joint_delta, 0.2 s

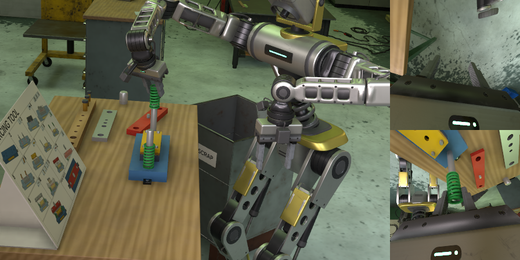R joints 113 31 -118 83 -56 105 23, 414 -214 193, -47 -19 -86, 37 -93 0, 32. L joints 111 66 -111 118 -84 84 -66, 380 280 142, 0 0 -100, -90 44 0, 68. Torso joints 381. Base. Camera 1493 1271 833, -60 -71 -38, -78 62 7

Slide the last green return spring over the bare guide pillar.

R486500497503491486501491 B500500500
